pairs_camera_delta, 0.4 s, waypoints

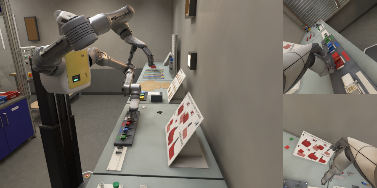R -8 -167 1010, 2 95 30, 95 7 -31, 104, tips 9 -10 133, 25 112 135, 7 113 135, -11 113 131. L -62 185 1350, 3 97 26, 10 -26 96, 0, tips 16 -37 135, 18 -59 135, 7 -47 73, -11 -45 65. Base. Camera 1475, -3 -95 -30

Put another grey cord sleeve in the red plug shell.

R: position x=+0 y=+0 z=+0 rotation rx=+0.0 ry=+0.0 rz=-0.1 | L: position x=+0 y=+5 z=+2 rotation rx=+0.0 ry=+0.0 rz=-0.1 thumb thumb_x=-1 thumb_y=-6 thumb_z=-1 index index_x=+1 index_y=+5 index_z=-2 middle middle_x=+0 middle_y=+0 middle_z=+0 ring ring_x=+0 ring_y=+0 ring_z=+0 | base forward=+0 left=+0 turn_left=+0.0
